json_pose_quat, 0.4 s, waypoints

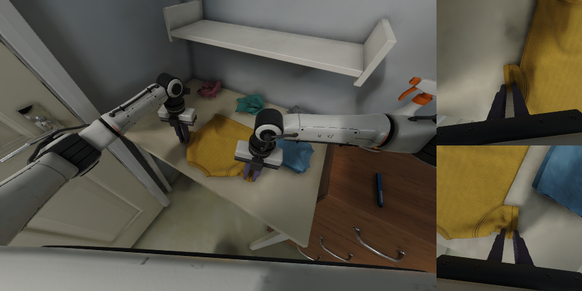R 397 -100 815, 0 0 -100, -22 -98 0, 20. L 562 177 814, 0 0 -100, -16 -99 0, 15. Base. Head 3 52. Camera 145 4 1309, 62 3 -78, 5 -100 0
{"right": {"position": [0.397, -0.100, 0.815], "rotation": [0.001, 0.994, -0.111, -0.001], "gripper": 0.020}, "left": {"position": [0.562, 0.177, 0.814], "rotation": [0.002, -0.997, 0.079, -0.002], "gripper": 0.015}, "base": [0.000, 0.000, 0.000], "head": [0.053, 0.899]}

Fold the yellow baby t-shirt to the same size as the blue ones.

{"right": {"position": [0.397, -0.100, 0.811], "rotation": [0.002, 0.994, -0.111, -0.002], "gripper": 0.012}, "left": {"position": [0.562, 0.177, 0.810], "rotation": [0.002, -0.997, 0.079, -0.001], "gripper": 0.011}, "head": [0.054, 0.898]}
